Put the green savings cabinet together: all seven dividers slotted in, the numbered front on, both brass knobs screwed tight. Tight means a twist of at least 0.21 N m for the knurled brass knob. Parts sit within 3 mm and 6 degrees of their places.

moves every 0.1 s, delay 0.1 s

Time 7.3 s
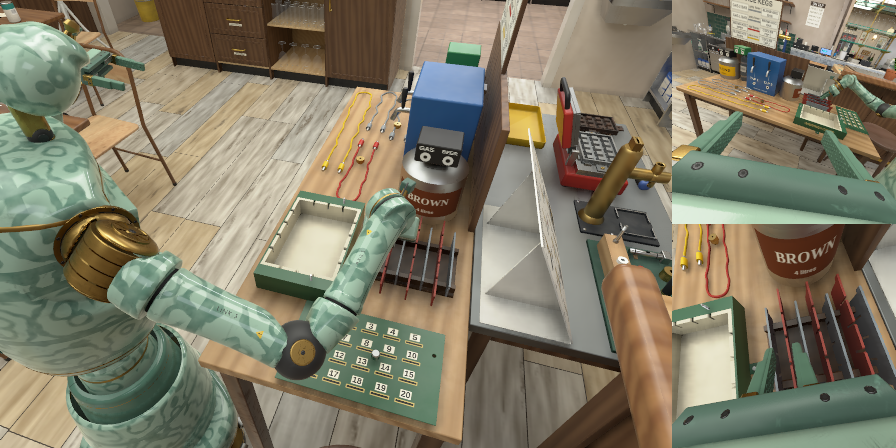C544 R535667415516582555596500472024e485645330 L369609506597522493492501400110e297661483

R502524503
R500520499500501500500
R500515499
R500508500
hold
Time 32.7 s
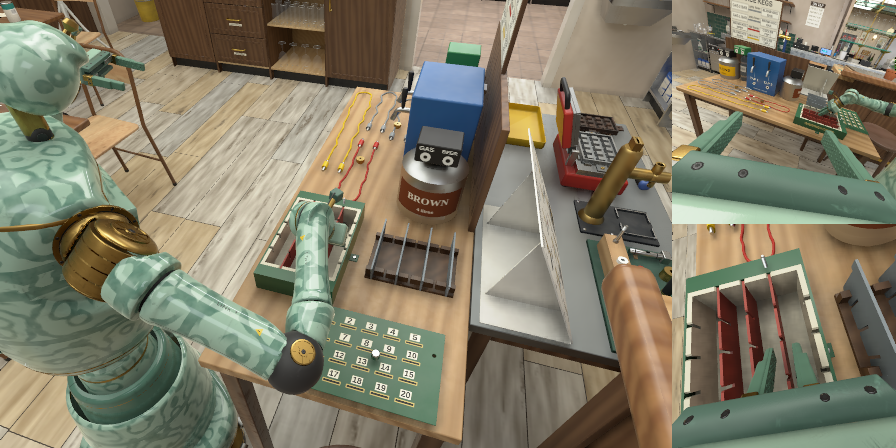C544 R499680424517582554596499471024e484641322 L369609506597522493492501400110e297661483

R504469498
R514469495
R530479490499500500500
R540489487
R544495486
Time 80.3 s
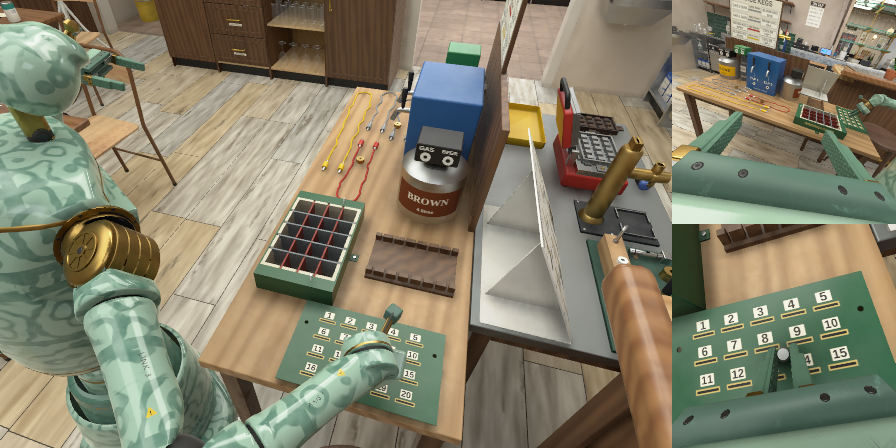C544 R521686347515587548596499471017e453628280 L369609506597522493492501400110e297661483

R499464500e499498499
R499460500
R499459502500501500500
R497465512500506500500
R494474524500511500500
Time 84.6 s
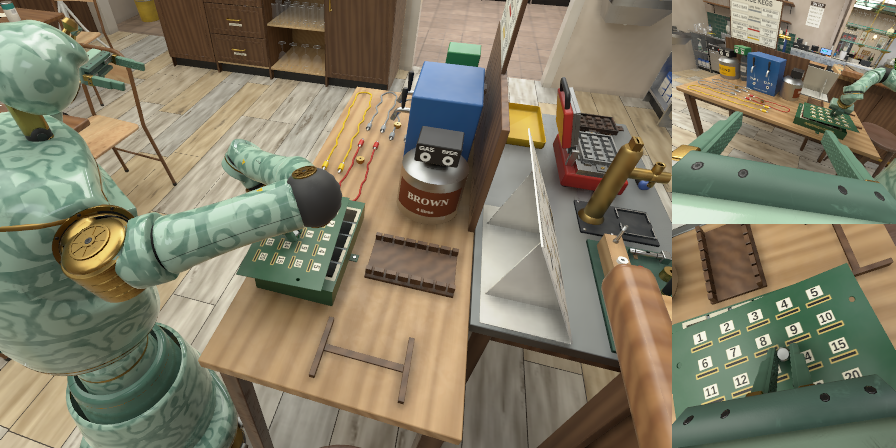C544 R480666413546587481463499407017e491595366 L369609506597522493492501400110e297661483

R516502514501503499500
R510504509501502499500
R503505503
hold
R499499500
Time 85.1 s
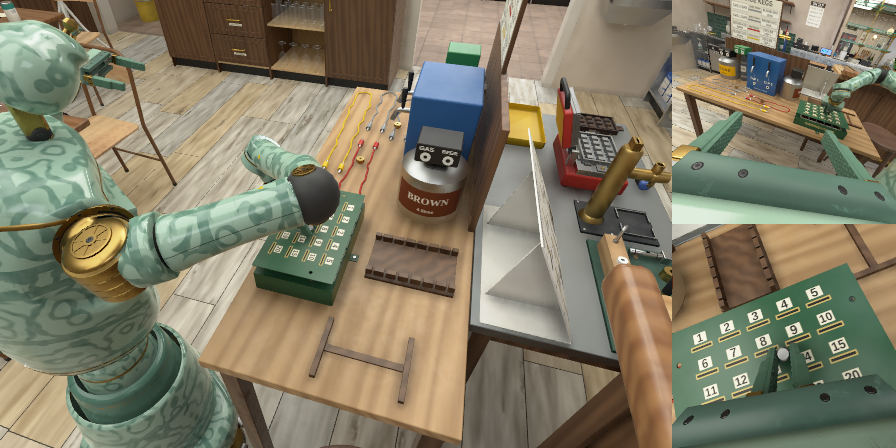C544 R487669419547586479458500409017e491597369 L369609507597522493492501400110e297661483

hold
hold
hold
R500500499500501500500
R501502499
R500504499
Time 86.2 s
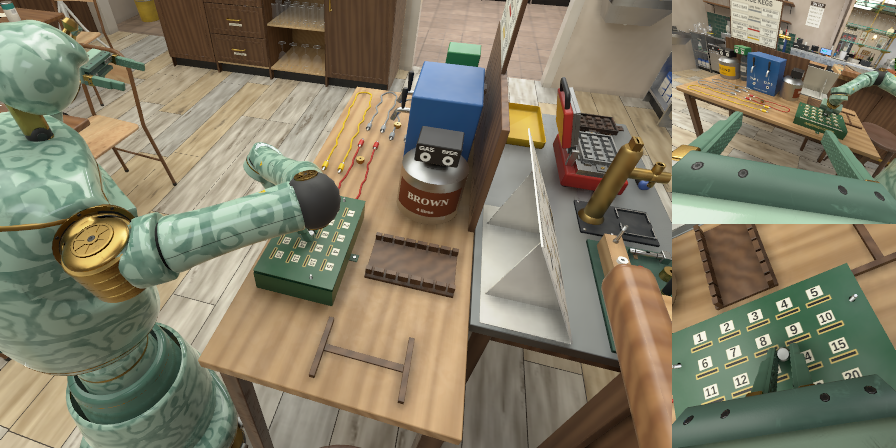C544 R487674419546586478457500410017e491600370 L369609507597522493492501400110e297661483

R499502500
hold
hold
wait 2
R500500499500500500529
hold
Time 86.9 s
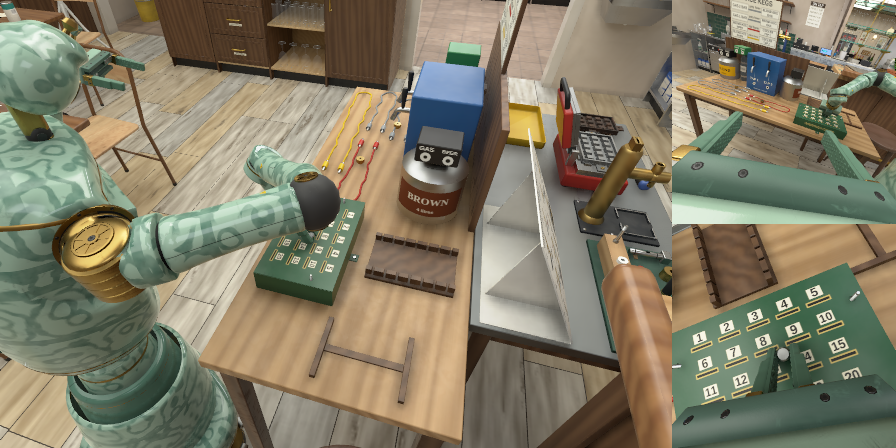C544 R487675419547586478457500410020e491601370 L369609507597522493492501400110e297661483

hold
hold
R499495500
R499488500
R500478500
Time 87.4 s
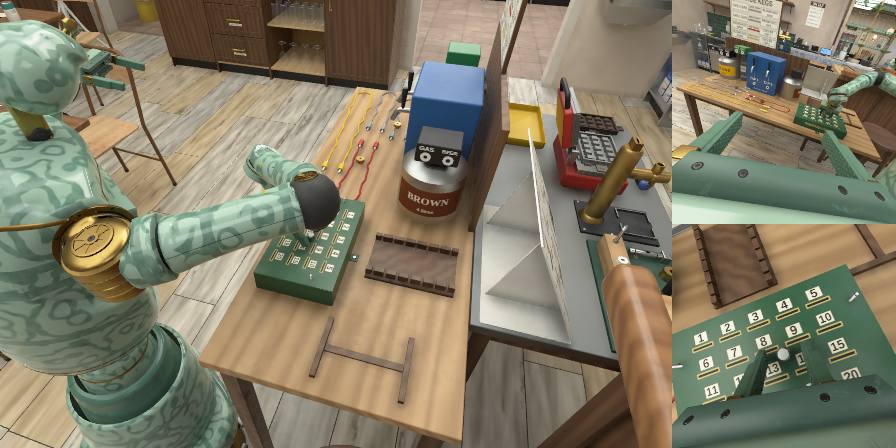C544 R487673419547586478457500410046e491601370 L369609507597522492492501400110e297661483

R500467499
R499460499
R499458499
R499464499
R500473500
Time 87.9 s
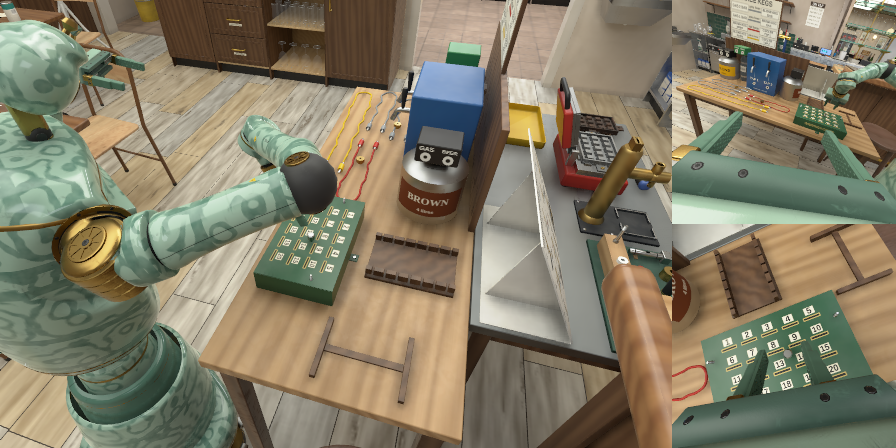C544 R487654419547586479457501410046e490589367 L369609506597522492492501400110e297661482

R500484500
hold
hold
hold
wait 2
B501503498
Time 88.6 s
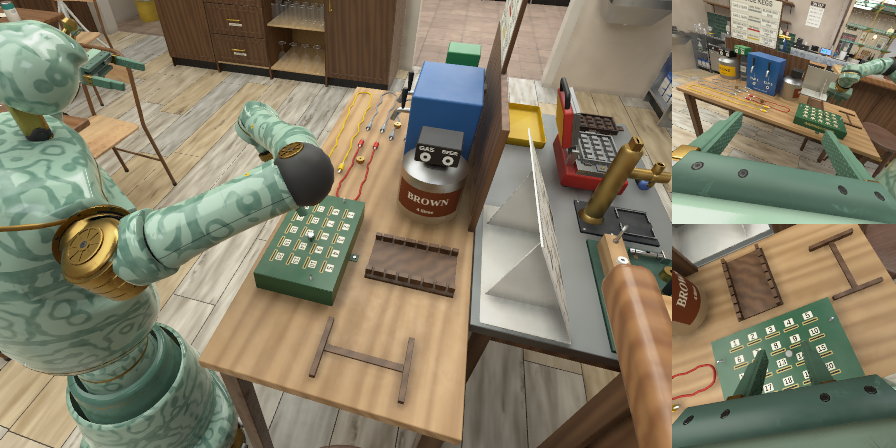C544 R487649419547586478457500410046e489585366 L369609506597522493492501400110e297661483

B503508492
B506513486
B509518480
B512524474
B514529469
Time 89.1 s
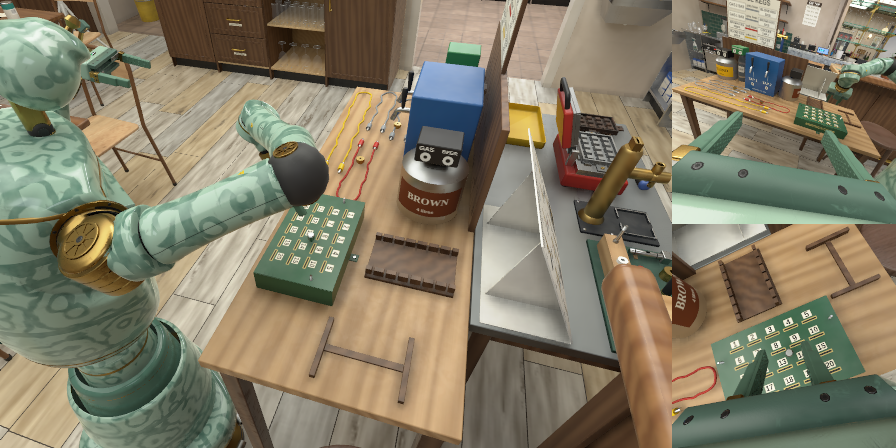C544 R487649420546586476453500412046e486585367 L373609511597522489488501401110e300661491

B516533464
B518538458
B521543453
B523546450
B525549446
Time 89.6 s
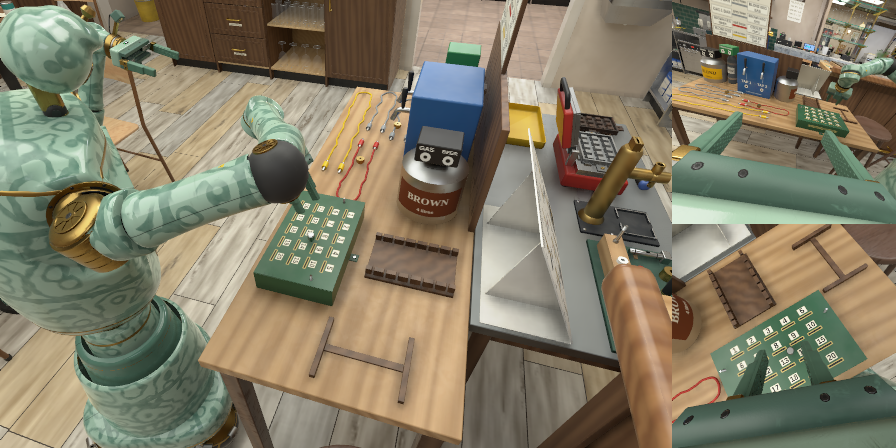C544 R487649421542586470441500419046e478585369 L387609529594522475474501404110e312661519

B527554441
B528555440
B530558436
B531560434
B532562432
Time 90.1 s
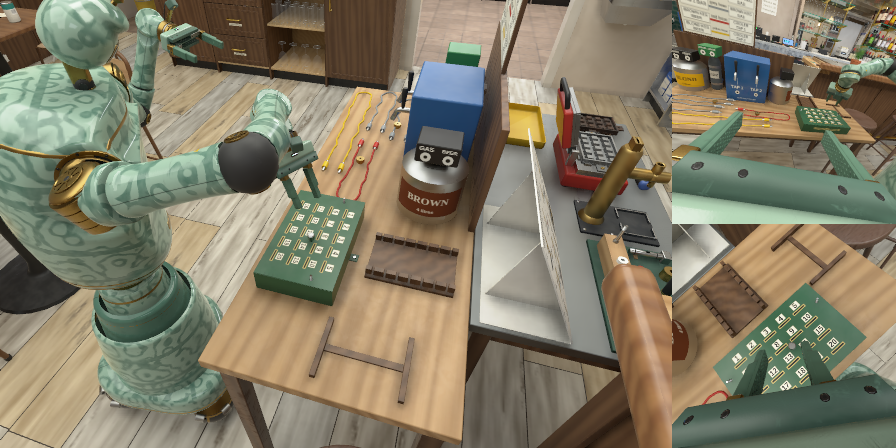C544 R486649424534586461424500434046e466585374 L413609551586522454453501412110e338661558

B532562432
B532562431
B533563430
B533562432
B532561433
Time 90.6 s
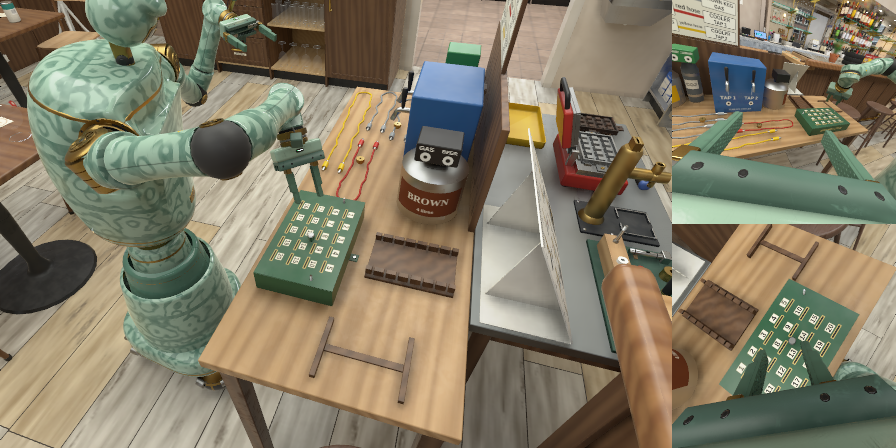C544 R487649426523586454410500457046e455585384 L449609568571522433431501427110e378661595

B531560434
B530558435
B529556438
B527554441
B525550446
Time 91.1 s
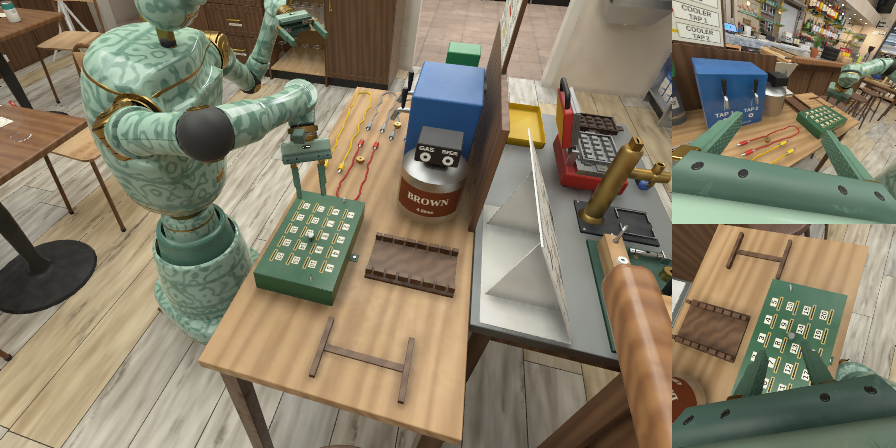C544 R488649429510586450402500480046e446585396 L487609575552522418415501447110e425661619

B524548448
B521543452
B519538458
B517534463
B515531467
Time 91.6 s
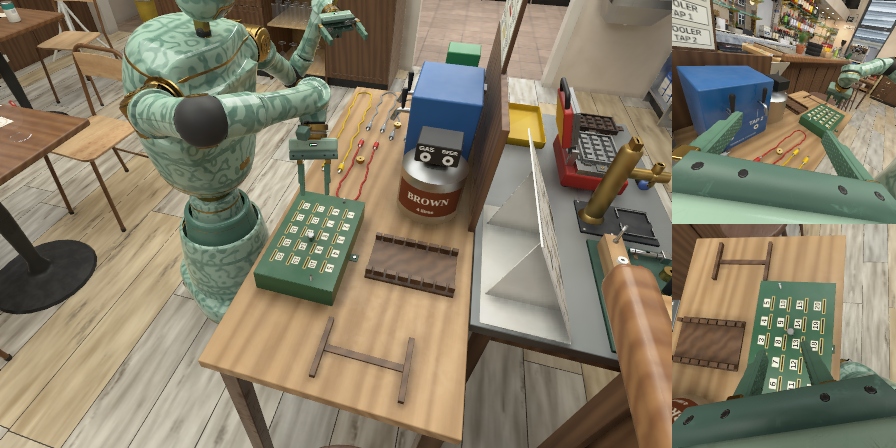C544 R489649430501586448400500499046e442585406 L516609575536522409407501464110e463661629

B512526473
R499499500 B509520479
B506514484
B504508490
hold
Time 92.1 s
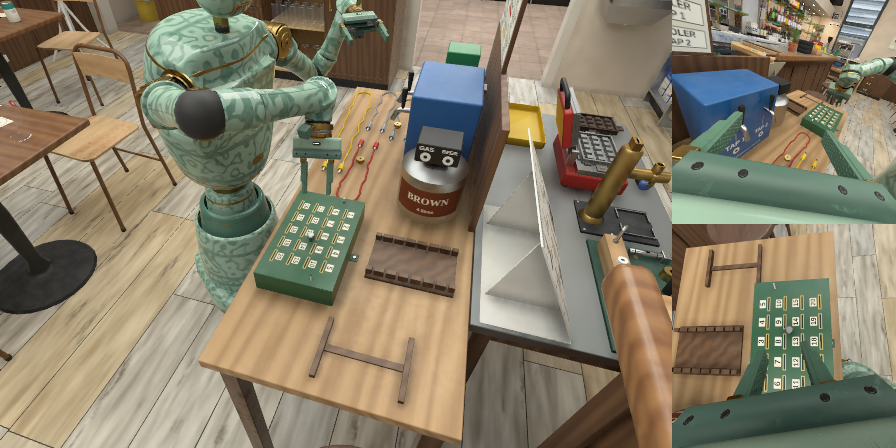C544 R490649431496586449400500509046e441585411 L531609572527522406404501473110e483661631

hold
hold
hold
hold
hold
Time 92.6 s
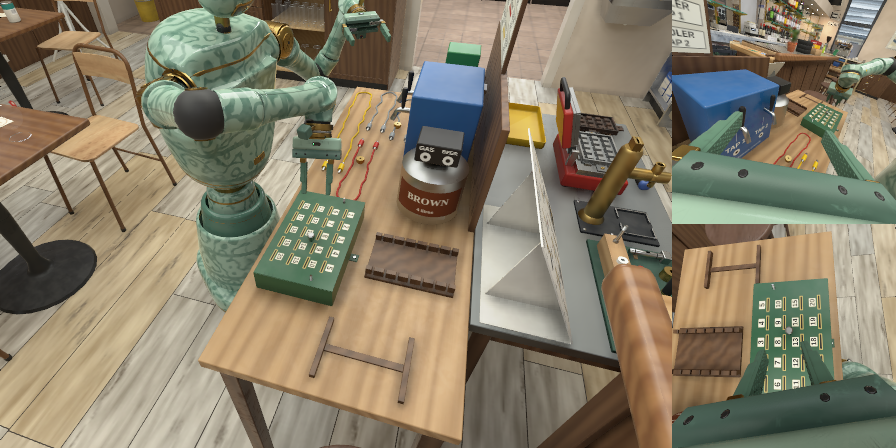C544 R490649431495586449400500510046e441585412 L532609572526522406404501473110e485661631

hold
R502500508501495501504 L503505501502500501460
R506502519502490501500 L508513502506500502460
R512503533503484501500 L515524503510500503460
R516504544504479501500 L520532504514500503479
R518505550504478501500 L523537506516500504500
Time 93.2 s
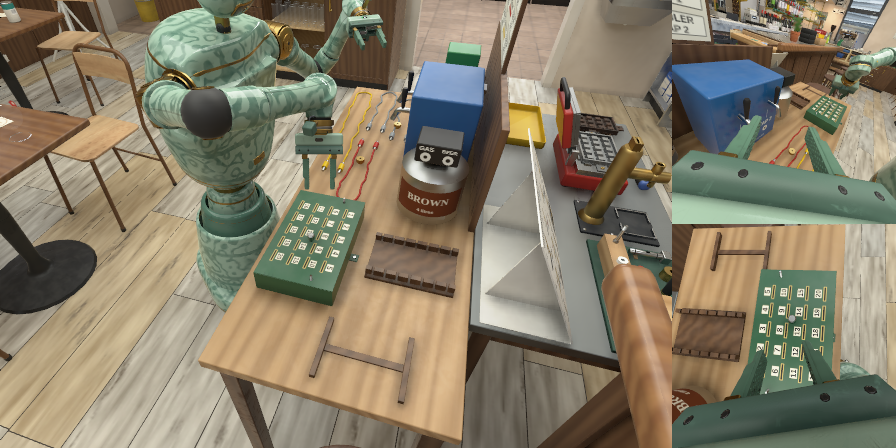C544 R493650439501587451400499495050e444585414 L535615572525530408404501474062e483658634

R518505552504477500500 L524539506516499505500
R518505552504477500500 L524539506517499505500
R519505553503476499500 L524539506518500505500
R519505553502476498500 L525539507517500505500e511477508
R519504554501476497500 L525539507517499504500
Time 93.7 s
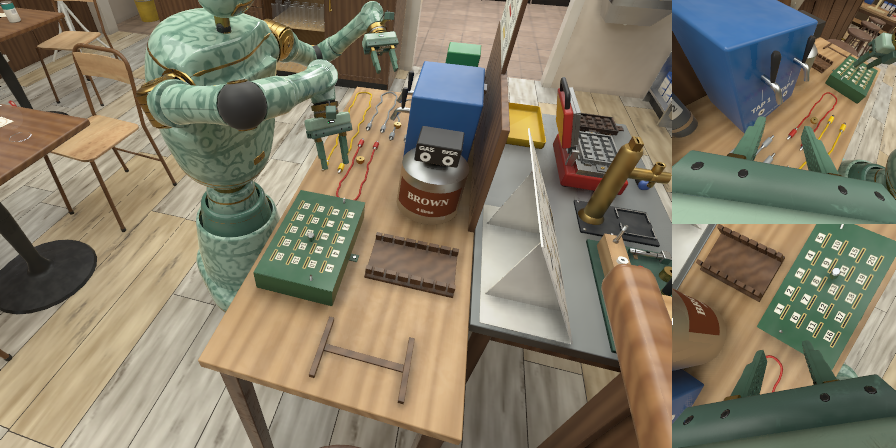C544 R503652467520590461411499454050e458588427 L548636575521559422403500474050e484647642

R519504553500476497500 L524539507517499504500
R519504552499477497500 L521538506515499504500
R519504553498477496500 L516537505511499503500
R519504554498476495500 L511536504508499501500
R518504554497476495500 L506532502504500500500
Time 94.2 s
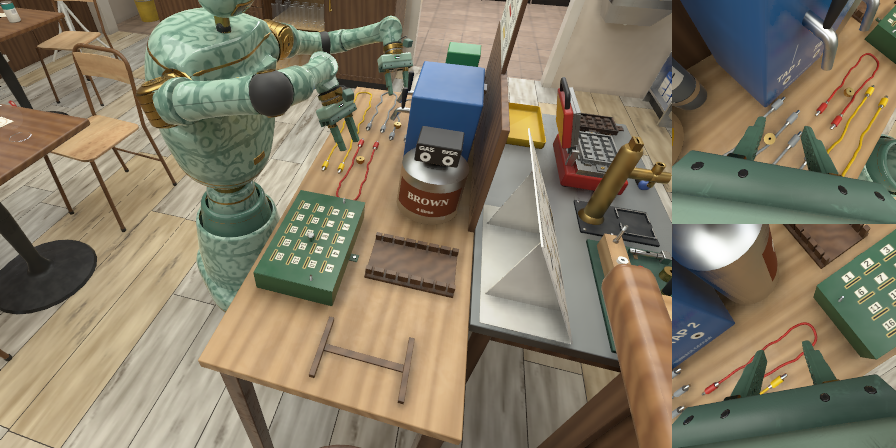C544 R514655496539588472440501420050e469590445 L560658578515580442403499474050e491635644

R518505552496478494500 L502528500e497514496
R515512544497482495500 L500523500
R512521534498486495500 L500518499
R508527519 L499509499
R503529508
